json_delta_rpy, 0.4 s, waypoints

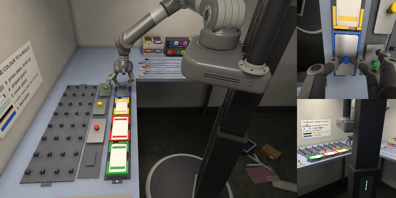R 540 -144 57, 6 3 -100, 92 39 7, 18, tips 0 -23 175, 30 95 177, 0 19 178, -30 95 177. Base. Camera 82 784 712, 24 -77 -59, -95 -32 4

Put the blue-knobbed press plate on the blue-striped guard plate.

{"arm": {"position": {"x": 0.2, "y": 0.1, "z": -1.7}, "grip": 0.02, "thumb": {"thumb_x": 0.0, "thumb_y": 6.0, "thumb_z": -2.0}, "index": {"index_x": 0.0, "index_y": -0.1, "index_z": 0.1}, "middle": {"middle_x": 0.0, "middle_y": -9.0, "middle_z": -3.0}, "ring": {"ring_x": 0.0, "ring_y": -0.4, "ring_z": 0.2}}, "base": {"forward": 0.1, "left": 0.0, "turn_left": 0.0}}
